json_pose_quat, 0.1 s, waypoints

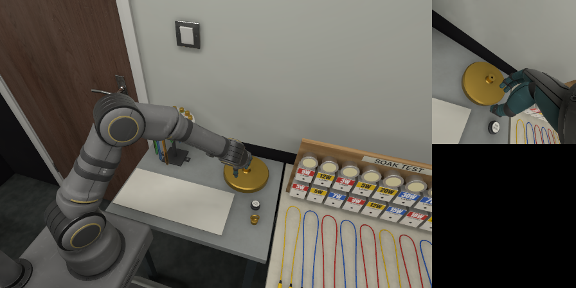R 457 -300 141, 1 4 -100, 95 -32 0, 40, tips 13 13 105, 20 66 105, 5 66 106. Base. Camera -151 -391 847, 69 21 -69, 30 -95 1
{"arm": {"position": [0.457, -0.300, 0.141], "rotation": [0.013, -0.814, -0.581, -0.016], "gripper": 0.040, "thumb": [0.013, 0.013, 0.105], "index": [0.020, 0.066, 0.105], "middle": [0.005, 0.066, 0.106]}, "base": [0.000, 0.000, 0.000]}

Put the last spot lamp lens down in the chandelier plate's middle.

{"arm": {"position": [0.415, -0.380, 0.073], "rotation": [0.003, -0.864, -0.503, 0.001], "gripper": 0.042, "thumb": [0.013, 0.012, 0.105], "middle": [0.005, 0.067, 0.106]}}
